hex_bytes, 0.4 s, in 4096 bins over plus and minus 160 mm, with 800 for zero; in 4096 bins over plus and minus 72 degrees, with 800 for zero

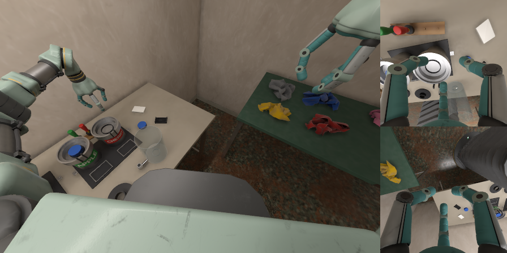R 287 170 253, 0 100 0, -99 0 -16, 38, tips 0 -27 147, 24 13 147, -23 14 147. L -483 474 489, 0 100 -1, 28 1 96, 70, tips 0 43 147, 37 -21 146, -37 -22 147. Base. Camera 1525, 0 81 59, 100 0 0

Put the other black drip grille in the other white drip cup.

7FE804800800800800BBA80080080080080080080080080081280482B8007FF81281B800800800800800800800800800800800800
